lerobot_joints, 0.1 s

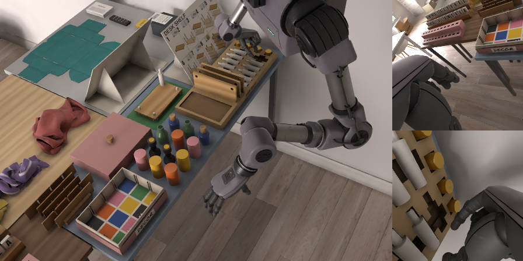R joints -48 38 76 46 -77 116, -149 -516 100, -26 57 -77, -82 -56 -14, 20, tips 15 22 124, 23 71 125, 5 44 74, -11 40 66, -27 38 59. L joints -22 12 136 8 -80 0, 333 301 322, -6 7 -100, -99 13 7, 96, tips 15 12 123, 26 -105 124, 5 -106 125, -16 -106 122, -40 -102 103. Torso joints 727. Base. Camera 564 931 1377, -17 -65 -75, -93 35 -9
{"right_j1.pos": -47.9, "right_j2.pos": 37.9, "right_j3.pos": 75.9, "right_j4.pos": 46.3, "right_j5.pos": -77.2, "right_j6.pos": 116.3, "right_grip.pos": 21, "right_thumb_x.pos": 14.7, "right_thumb_y.pos": 22.0, "right_thumb_z.pos": 124.2, "right_index_x.pos": 22.6, "right_index_y.pos": 70.6, "right_index_z.pos": 125.2, "right_middle_x.pos": 5.0, "right_middle_y.pos": 43.6, "right_middle_z.pos": 74.0, "right_ring_x.pos": -11.3, "right_ring_y.pos": 40.5, "right_ring_z.pos": 66.3, "right_little_x.pos": -27.1, "right_little_y.pos": 37.9, "right_little_z.pos": 59.0, "left_j1.pos": -21.9, "left_j2.pos": 12.1, "left_j3.pos": 136.0, "left_j4.pos": 8.1, "left_j5.pos": -80.3, "left_j6.pos": 0.3, "left_grip.pos": 100, "left_thumb_x.pos": 15.0, "left_thumb_y.pos": 12.0, "left_thumb_z.pos": 123.1, "left_index_x.pos": 25.9, "left_index_y.pos": -105.4, "left_index_z.pos": 124.4, "left_middle_x.pos": 5.0, "left_middle_y.pos": -106.2, "left_middle_z.pos": 125.3, "left_ring_x.pos": -16.1, "left_ring_y.pos": -106.3, "left_ring_z.pos": 121.7, "left_little_x.pos": -39.7, "left_little_y.pos": -102.0, "left_little_z.pos": 103.2, "t1.pos": 726.5, "forward.pos": 0.0, "left.pos": 0.0, "turn_left.pos": 0.0}

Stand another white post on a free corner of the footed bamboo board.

{"right_j1.pos": -41.7, "right_j2.pos": 33.4, "right_j3.pos": 66.7, "right_j4.pos": 41.1, "right_j5.pos": -77.3, "right_j6.pos": 112.9, "right_grip.pos": 21, "right_thumb_x.pos": 14.8, "right_thumb_y.pos": 21.7, "right_thumb_z.pos": 124.2, "right_index_x.pos": 22.0, "right_index_y.pos": 70.7, "right_index_z.pos": 125.1, "right_middle_x.pos": 5.0, "right_middle_y.pos": 43.6, "right_middle_z.pos": 74.0, "right_ring_x.pos": -11.4, "right_ring_y.pos": 40.3, "right_ring_z.pos": 65.8, "right_little_x.pos": -27.3, "right_little_y.pos": 38.0, "right_little_z.pos": 58.9, "left_j1.pos": -21.9, "left_j2.pos": 12.1, "left_j3.pos": 136.0, "left_j4.pos": 8.2, "left_j5.pos": -80.3, "left_j6.pos": 0.3, "left_grip.pos": 100, "left_thumb_x.pos": 15.0, "left_thumb_y.pos": 11.9, "left_thumb_z.pos": 123.1, "left_index_x.pos": 25.9, "left_index_y.pos": -105.4, "left_index_z.pos": 124.4, "left_middle_x.pos": 5.0, "left_middle_y.pos": -106.2, "left_middle_z.pos": 125.3, "left_ring_x.pos": -16.1, "left_ring_y.pos": -106.3, "left_ring_z.pos": 121.7, "left_little_x.pos": -39.7, "left_little_y.pos": -102.0, "left_little_z.pos": 103.2, "t1.pos": 726.6, "forward.pos": 0.0, "left.pos": -0.1, "turn_left.pos": 0.0}
